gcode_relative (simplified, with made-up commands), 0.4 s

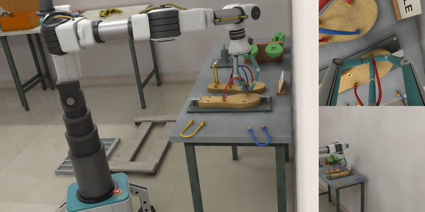R 685 -214 855, 4 -14 -99, 19 -97 14, 6, tips 0 -6 198, 11 6 199, -7 5 198. Base. Camera 232 -1623 1511, 7 91 -42, 98 -15 -16

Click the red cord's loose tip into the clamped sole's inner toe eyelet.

G91 G1 X-1.2 Y-1.3 Z-2.1 A0.0 B0.0 C0.0 S8.6
M100 (thumb) 0.0 2.7 -1.3
M100 (index) -3.3 -1.7 -2.0
M100 (middle) 4.0 -2.5 -2.6
